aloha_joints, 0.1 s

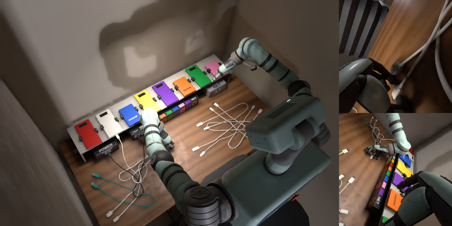R joints 41 54 -16 93 120 -102 -16, 497 -269 1046, 8 -2 -100, 25 97 0, 61, tips 13 -11 103, 13 89 104, 5 37 62. L joints 55 6 -32 31 109 -124 -111, 454 65 799, 5 -29 -96, 99 17 0, 14, tips 14 -21 91, 14 -58 91, 5 -37 62. Torso joints 317. Base. Camera -61 446 2074, 44 -32 -84, -56 -83 2
[0.962, 0.109, -0.550, 0.542, 1.909, -2.157, -1.945, 0.17, 0.014, -0.021, 0.091, 0.014, -0.058, 0.091, 0.005, -0.037, 0.062, 0.719, 0.942, -0.286, 1.619, 2.093, -1.775, -0.277, 0.75, 0.013, -0.011, 0.103, 0.013, 0.089, 0.104, 0.005, 0.037, 0.062, 0.317, 0.000, 0.000, 0.000]

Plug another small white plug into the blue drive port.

[0.963, 0.107, -0.552, 0.533, 1.901, -2.151, -1.957, 0.07, 0.015, -0.028, 0.089, 0.015, -0.051, 0.089, 0.005, -0.037, 0.059, 0.721, 0.942, -0.287, 1.618, 2.093, -1.776, -0.277, 0.75, 0.013, -0.010, 0.103, 0.014, 0.089, 0.104, 0.005, 0.037, 0.063, 0.317, 0.000, 0.000, 0.000]
